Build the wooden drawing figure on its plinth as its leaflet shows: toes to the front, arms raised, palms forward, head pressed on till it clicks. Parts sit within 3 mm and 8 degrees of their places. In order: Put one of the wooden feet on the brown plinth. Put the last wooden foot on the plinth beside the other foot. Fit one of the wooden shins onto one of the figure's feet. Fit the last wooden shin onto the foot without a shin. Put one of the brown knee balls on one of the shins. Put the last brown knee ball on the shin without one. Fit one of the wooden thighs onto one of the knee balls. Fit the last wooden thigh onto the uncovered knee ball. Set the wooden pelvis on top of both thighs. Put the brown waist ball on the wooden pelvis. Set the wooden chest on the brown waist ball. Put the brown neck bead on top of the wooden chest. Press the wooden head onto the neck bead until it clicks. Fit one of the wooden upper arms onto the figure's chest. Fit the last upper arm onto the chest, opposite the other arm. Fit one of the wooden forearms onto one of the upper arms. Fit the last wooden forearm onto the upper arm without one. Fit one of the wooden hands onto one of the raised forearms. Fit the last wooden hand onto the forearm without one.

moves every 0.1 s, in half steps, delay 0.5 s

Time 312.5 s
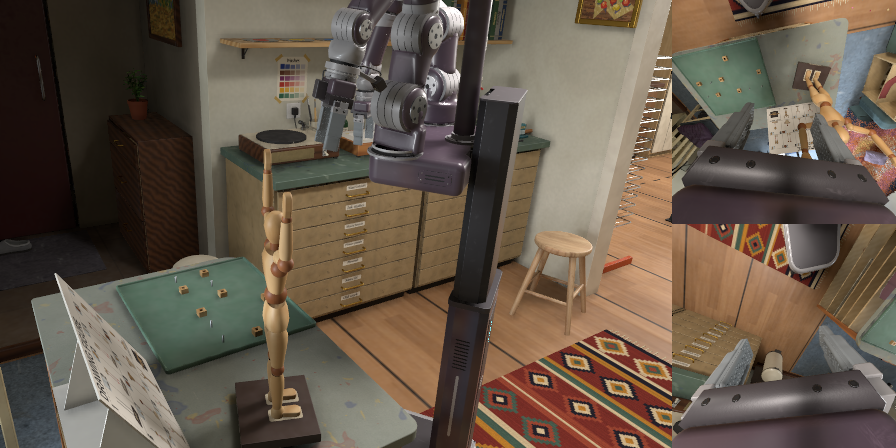C523 R527617695500600499461500408094e549497675 L496577527482598489521493403080e547484575

hold
hold
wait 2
L500502498
hold
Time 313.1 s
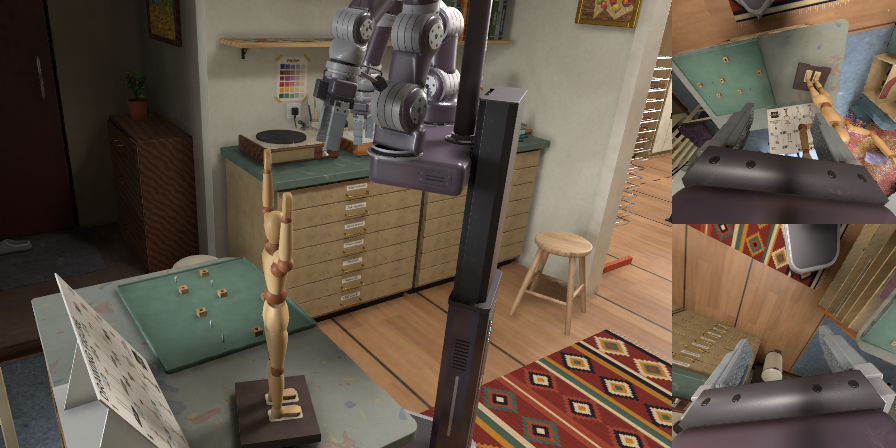C523 R527617695500600499461499408094e549497675 L497577527482598489521493403080e547484576

hold
L500502500
hold
hold
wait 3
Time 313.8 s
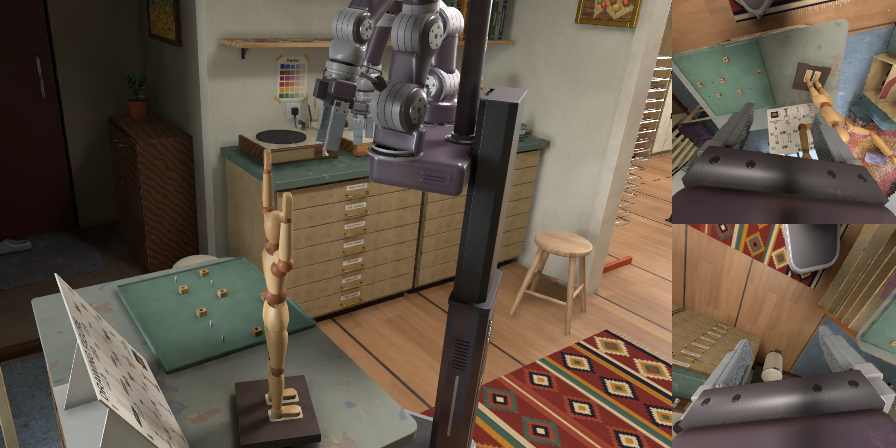C523 R527617695500600499461499408094e549497675 L497577527482598489521493403080e547484576

hold
hold
hold
hold
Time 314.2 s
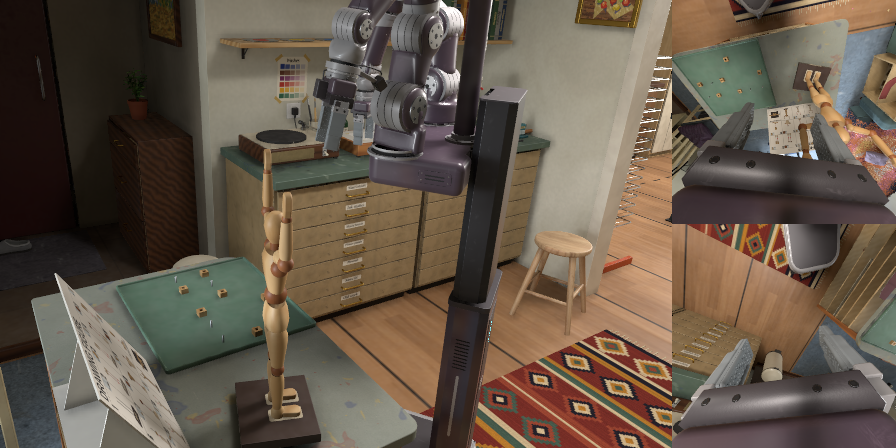C523 R527617695500600499461499408094e549497675 L497577527482598489521493403080e547484576

hold
hold
hold
hold
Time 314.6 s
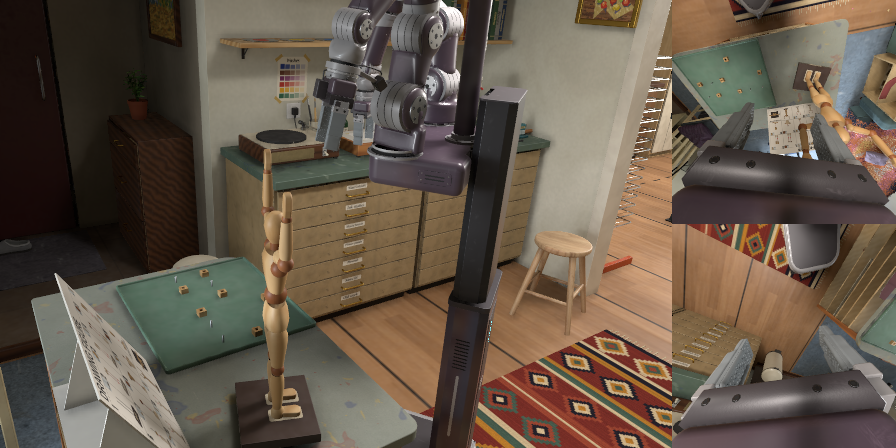C523 R527617695500600499461499408094e549497675 L497577527482598489521493403080e547484576

done
